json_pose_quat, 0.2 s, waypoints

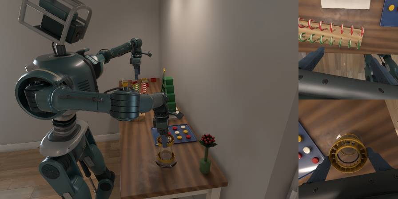R 477 -42 131, 12 -1 -99, -9 -100 -1, 84. L 298 429 310, 0 0 -100, 0 -100 0, 110. Base. Camera 458 -819 679, -6 91 -40, 100 6 -3
{"right": {"position": [0.477, -0.042, 0.131], "rotation": [0.000, 0.997, -0.045, 0.063], "gripper": 0.084}, "left": {"position": [0.298, 0.429, 0.310], "rotation": [0.001, 1.000, 0.000, -0.002], "gripper": 0.110}, "base": [0.000, 0.000, 0.000]}

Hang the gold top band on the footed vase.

{"right": {"position": [0.478, -0.042, 0.129], "rotation": [0.001, 0.997, -0.045, 0.056], "gripper": 0.081}}
